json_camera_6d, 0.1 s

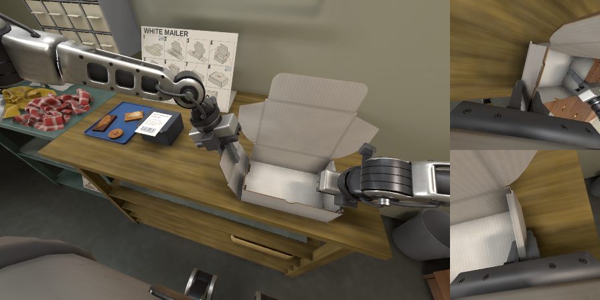R 285 112 483, 10 31 95, 96 21 -17, 9. L 19 22 465, 44 68 59, 86 -12 -50, 13. Base. Head 17 48. Camera 458, 0 -67 -74
{"right": {"position": [0.285, 0.112, 0.483], "rotation": [0.252, -0.927, 0.277, 0.963, 0.210, -0.171], "gripper": 0.009}, "left": {"position": [0.019, 0.022, 0.465], "rotation": [0.262, -0.724, 0.638, 0.860, -0.125, -0.495], "gripper": 0.013}, "base": [0.000, 0.000, 0.000], "head": [0.295, 0.838]}

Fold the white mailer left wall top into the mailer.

{"right": {"position": [0.287, 0.118, 0.489], "rotation": [0.249, -0.934, 0.256, 0.961, 0.206, -0.183], "gripper": 0.000}, "left": {"position": [0.053, 0.020, 0.451], "rotation": [0.259, -0.723, 0.641, 0.920, -0.016, -0.391], "gripper": 0.012}, "base": [0.000, 0.000, 0.000], "head": [0.294, 0.838]}
